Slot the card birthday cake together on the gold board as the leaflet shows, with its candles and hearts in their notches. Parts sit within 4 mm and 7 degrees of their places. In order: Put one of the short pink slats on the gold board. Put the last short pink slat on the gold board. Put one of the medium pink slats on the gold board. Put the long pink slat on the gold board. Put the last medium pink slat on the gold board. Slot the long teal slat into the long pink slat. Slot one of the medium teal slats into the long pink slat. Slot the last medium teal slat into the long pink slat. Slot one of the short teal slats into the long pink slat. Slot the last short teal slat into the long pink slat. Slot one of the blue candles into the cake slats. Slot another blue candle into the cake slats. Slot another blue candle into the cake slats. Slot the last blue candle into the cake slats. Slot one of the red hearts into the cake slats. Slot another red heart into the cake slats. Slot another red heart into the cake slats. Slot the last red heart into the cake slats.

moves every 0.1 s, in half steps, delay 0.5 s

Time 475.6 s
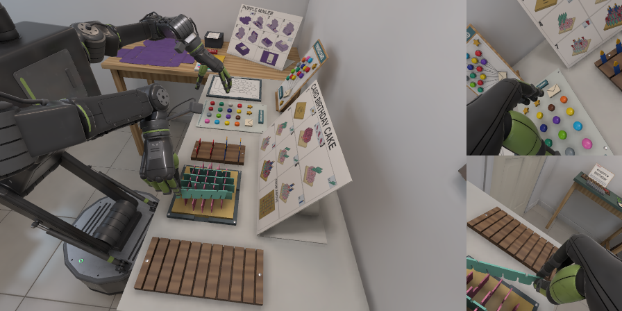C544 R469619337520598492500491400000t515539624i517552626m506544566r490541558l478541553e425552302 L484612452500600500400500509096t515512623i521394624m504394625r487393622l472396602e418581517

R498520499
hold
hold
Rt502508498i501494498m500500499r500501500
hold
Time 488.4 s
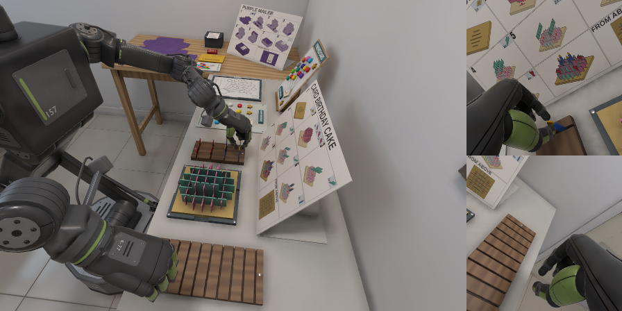C544 R470612287500600501599500489002t515534625i516559625m506544574r490541566l479539559e374558263 L510634396508600501400508498000t515464624i516442626m506456575r490460566l478461560e454601467

Lm500500497r500500497
Lt501492499i501504499m500500497l501500497
L498496503m500500497r500500497
L498484503
L497468500m500500497r500499498l500499498
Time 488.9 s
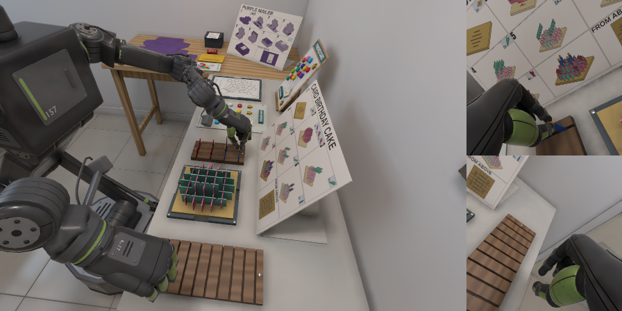C544 R470612287500600501599500489002t515534625i516559625m506544574r490541566l479539559e374558263 L510634396508600501400508498000t515461625i516447626m506456574r490460566l478461560e454601467

L493452490e511474488
L486440475e516468475
L472442450e519472454
L460450423
L453456411
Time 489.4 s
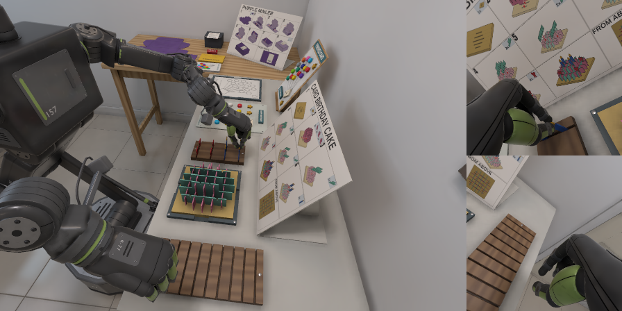C544 R470612287500600501599500489002t515534625i516559625m506544574r490541566l479539559e374558263 L510632396508600501400508498000t515460625i517447626m506456570r490460562l479461556e454601467

L453458408
L453460411e508464414
L453460411e507438416
L454466417e502426430
L458476422500500500500e496426435
